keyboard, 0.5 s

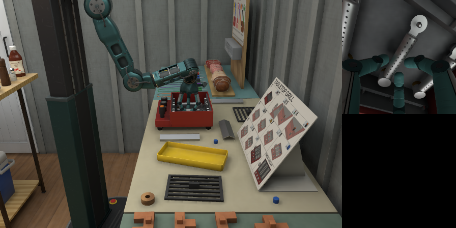R 70 572 1402, -4 100 -3, -4 -3 -100, 29, tips 0 -29 152, 17 10 149, -17 10 149. Base. Camera 627, -1 39 92, 100 3 0

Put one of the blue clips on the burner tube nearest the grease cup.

> a1 r11 w3 z11 index 3 2 2 middle -3 2 2
